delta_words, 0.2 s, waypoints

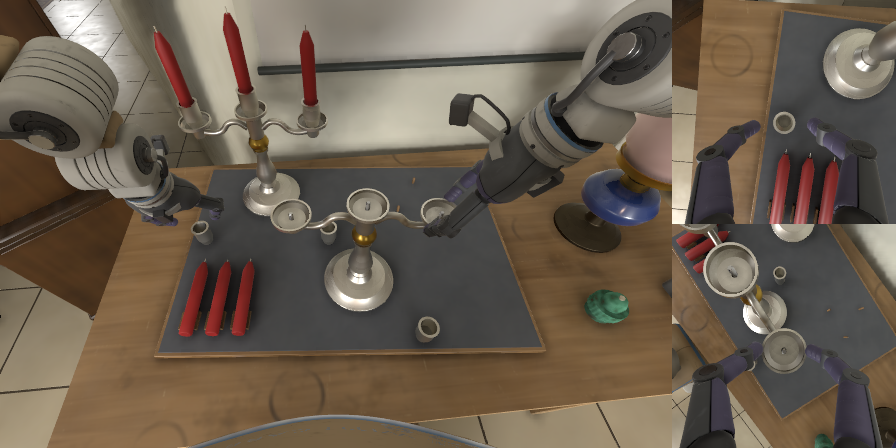R 140 321 254, -31 93 20, 55 1 83, 49, tips 0 -33 146, 0 33 146. L -252 440 334, -8 93 37, 98 0 20, 55, tips 0 36 147, 0 -36 147. Base. Head -1 54. Camera 529, 0 81 59, 100 0 0

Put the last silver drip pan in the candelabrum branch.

R right 0 close 15t500510498i500487497 L down 18 away 1 tipaway 0 close 4t500496500i500504500
